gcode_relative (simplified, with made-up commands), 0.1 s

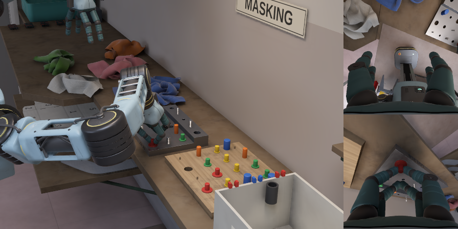R 480 -252 45, 41 15 -90, -34 94 0, 4, tips 18 -10 130, 19 11 130, -19 3 131, -19 -6 130. L 486 104 271, 0 0 -100, 0 -100 0, 112, tips 19 66 131, 19 -66 131, -19 -66 131, -19 66 131. Base. Camera -341 -1242 667, 61 68 -40, 75 -67 0

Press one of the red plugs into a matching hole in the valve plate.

T1 G91 G1 X0.0 Y0.0 Z0.0 A0.0 B0.0 C0.0 S0.0
T2 G91 G1 X0.0 Y-0.4 Z0.1
